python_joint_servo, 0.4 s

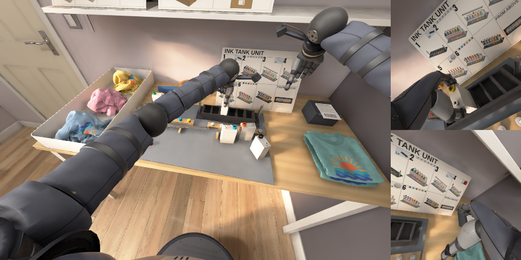R joints 97 34 -80 71 -122 88 -119, 701 -259 252, 0 0 -100, 89 -46 0, 96, tips 15 -12 123, 21 106 124, 4 106 125, -13 107 122, -28 104 102. L joints 76 -4 -61 46 34 -73 43, 729 -31 114, 0 0 -100, -100 3 0, 54, tips 15 -12 125, 23 -80 125, 6 -80 125, -10 -42 56, -22 -42 51. Torso joints 630. Base. Head 10 48. Camera 128 14 540, 66 12 -74, 17 -98 0
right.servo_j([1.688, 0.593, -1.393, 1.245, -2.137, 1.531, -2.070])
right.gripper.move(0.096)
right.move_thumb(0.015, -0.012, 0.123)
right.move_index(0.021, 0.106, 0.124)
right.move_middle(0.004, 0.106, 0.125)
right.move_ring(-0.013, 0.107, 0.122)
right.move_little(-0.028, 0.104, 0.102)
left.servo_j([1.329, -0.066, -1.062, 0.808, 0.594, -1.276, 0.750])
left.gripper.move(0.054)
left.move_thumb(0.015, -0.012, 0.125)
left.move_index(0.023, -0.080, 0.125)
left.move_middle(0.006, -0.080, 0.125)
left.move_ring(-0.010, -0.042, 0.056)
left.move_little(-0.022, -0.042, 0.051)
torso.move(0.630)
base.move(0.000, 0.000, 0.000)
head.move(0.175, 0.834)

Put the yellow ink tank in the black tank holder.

right.servo_j([1.689, 0.593, -1.393, 1.244, -2.136, 1.533, -2.071])
left.servo_j([1.339, -0.047, -1.187, 0.798, 0.677, -1.209, 0.803])
left.gripper.move(0.039)
left.move_thumb(0.018, -0.048, 0.115)
left.move_index(0.022, -0.061, 0.122)
left.move_middle(0.005, -0.062, 0.120)
left.move_ring(-0.011, -0.042, 0.056)
torso.move(0.629)
